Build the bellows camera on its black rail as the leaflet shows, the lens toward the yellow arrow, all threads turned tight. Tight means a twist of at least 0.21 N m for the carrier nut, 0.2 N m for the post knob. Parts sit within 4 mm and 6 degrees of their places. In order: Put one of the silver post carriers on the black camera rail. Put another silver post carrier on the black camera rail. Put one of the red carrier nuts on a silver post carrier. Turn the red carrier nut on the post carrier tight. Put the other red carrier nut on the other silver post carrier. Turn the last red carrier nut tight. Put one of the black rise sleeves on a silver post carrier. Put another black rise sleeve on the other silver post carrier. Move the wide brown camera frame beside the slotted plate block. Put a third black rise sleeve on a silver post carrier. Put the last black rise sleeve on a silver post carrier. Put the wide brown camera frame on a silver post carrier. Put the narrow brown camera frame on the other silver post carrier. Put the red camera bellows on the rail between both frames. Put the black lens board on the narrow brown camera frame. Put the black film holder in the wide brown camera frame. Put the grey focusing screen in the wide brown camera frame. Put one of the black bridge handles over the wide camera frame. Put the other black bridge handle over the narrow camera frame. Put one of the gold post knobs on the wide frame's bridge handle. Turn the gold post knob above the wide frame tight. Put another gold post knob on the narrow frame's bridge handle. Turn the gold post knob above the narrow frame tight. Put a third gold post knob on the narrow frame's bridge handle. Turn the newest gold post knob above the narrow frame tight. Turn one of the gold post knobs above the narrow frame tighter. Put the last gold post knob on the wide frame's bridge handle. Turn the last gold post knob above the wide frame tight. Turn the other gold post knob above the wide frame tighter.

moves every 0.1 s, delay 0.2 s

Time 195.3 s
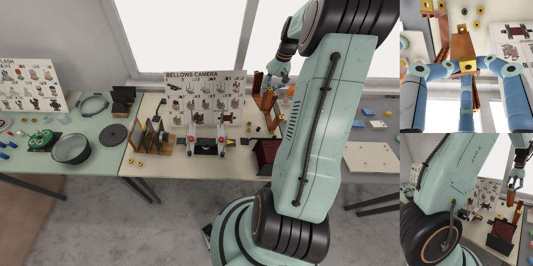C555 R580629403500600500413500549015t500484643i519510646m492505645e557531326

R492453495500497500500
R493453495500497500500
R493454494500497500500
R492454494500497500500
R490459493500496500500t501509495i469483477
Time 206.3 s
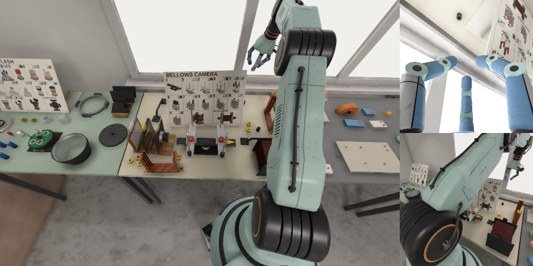C555 R568626437484598512403486481032t500477647i521512646m480512647e558555344

R503560505501501500500
R502562504
R501562502
R500561501
R500555501
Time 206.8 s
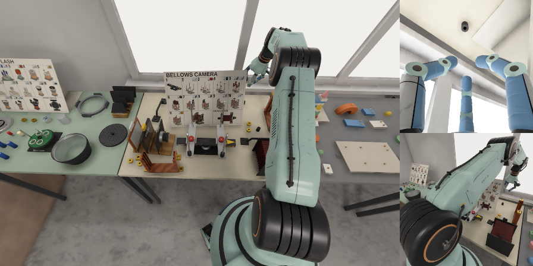C555 R569655440484598513402486483032t500477647i521512646m480512647e560568349

R500546501
R500533500
R500521500
R500510500
hold
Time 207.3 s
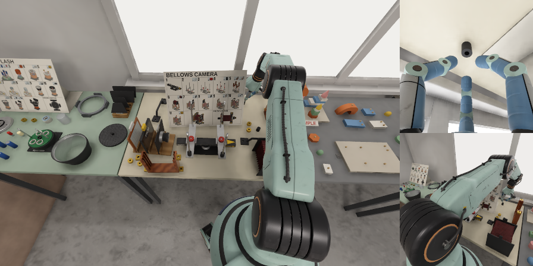C555 R569680440484598513402486483032t500477647i521512646m480512647e561583353

hold
hold
R500505499
R499511499
R499516499
R500516500
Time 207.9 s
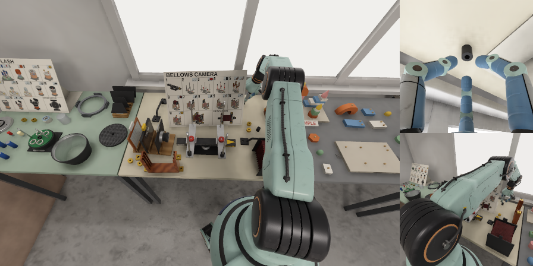C555 R569683440484598514402487483032t500477647i521512646m480512647e561585353

R500513500
R500509500
R500504500
R500502500
hold
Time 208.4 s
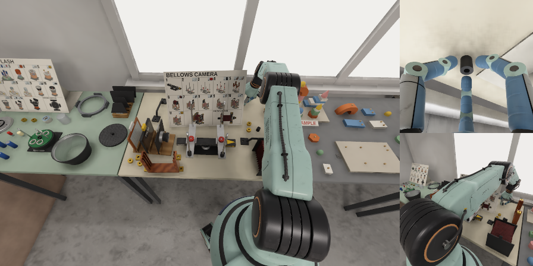C555 R569690439484598514402486483032t500477647i521512646m480512647e561590354

hold
Rt500505500i496498500m504497500
hold
Rt500505500m504497500
Rt500505500i496498500m504498500
Rt500505500m504498500
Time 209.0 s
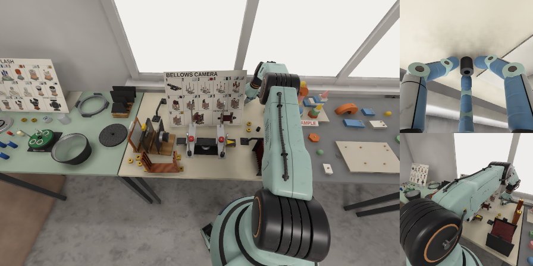C555 R569690439484598514402487483024t500481647i518510646m483510647e561591354

Rt500505500i496498500m505498500
Rt500501500i501500500m505497500
Rt500503498i496498498m504498498
Rt500506497i492495496m507495495
Rm506496496
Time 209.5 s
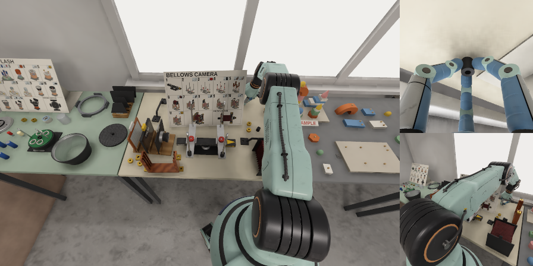C555 R569690439484598514402487483017t500485647i516509647m487508648e561591354

Rt500504498i494497497m504498497
Ri494497497m504498498
hold
Ri494496497
Rm505498497
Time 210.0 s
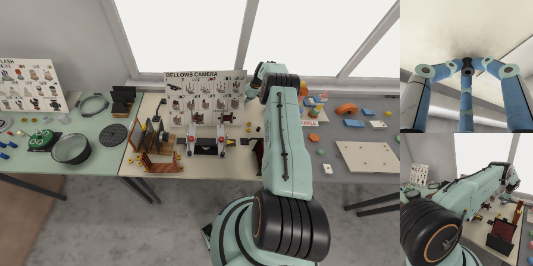C555 R569690439484598514402487483015t500486646i515509646m487507646e561591354

R500498500
R500488500
R500474500t500505498i493496497
R500459499m505497498
R500447499
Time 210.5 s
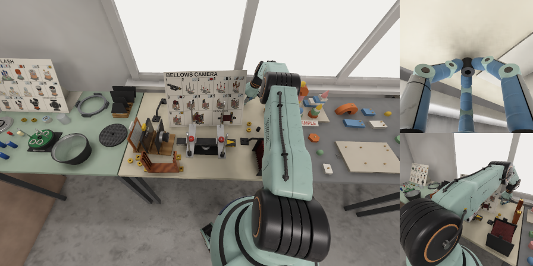C555 R569687439484598514402487483015t500486646i515509646m487507645e561586354

R500440499m506497498
R500438499t500505497i492495496
R499437499499500500500
R497437498
R496437496
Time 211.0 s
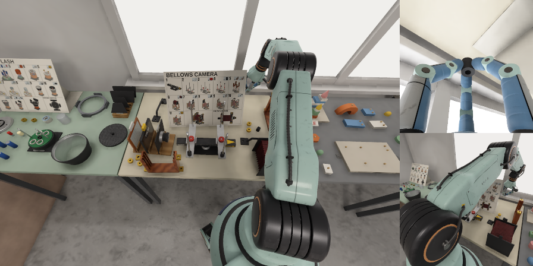C555 R569660439484598514402487483015t500486646i515509646m487507646e560570350

R494439495499500500500
R491448494
R487459491499500499500
R480473486498500499500
R472484481498500499500
